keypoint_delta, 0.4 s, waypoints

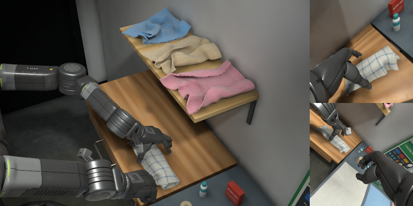R -50 803 496, 0 100 0, 80 0 60, 20, tips 15 29 124, 24 64 125, 6 65 125, -10 40 66, -21 39 60. L -8 947 758, -1 100 0, -89 -1 -45, 96, tips 15 12 123, 24 -104 125, 6 -107 125, -10 -40 66, -21 -39 59. Base. Camera 1771, 0 68 73, 100 1 0

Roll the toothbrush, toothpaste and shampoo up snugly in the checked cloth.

R500500500t500501500i500500500m500500500r500499499l500500500 L500520500500501500500500500t500500501i500498500m500500500r500500500l500500500 B500500500
